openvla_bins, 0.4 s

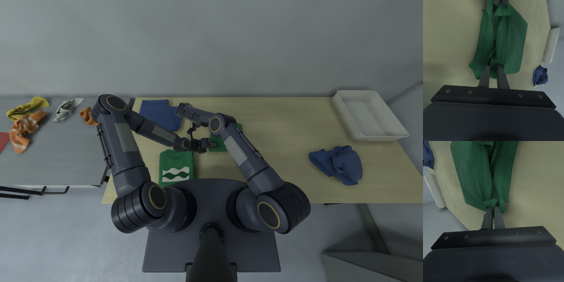R 2 -98 923, 72 32 62, -70 37 62, 4. L 6 28 856, 68 4 73, 69 -37 -62, 15. Base. Head 0 62. Camera 813, 0 -47 -88

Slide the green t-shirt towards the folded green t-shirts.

122 127 126 128 128 128 57 121 127 126 128 128 128 51 128 128 128 128 128
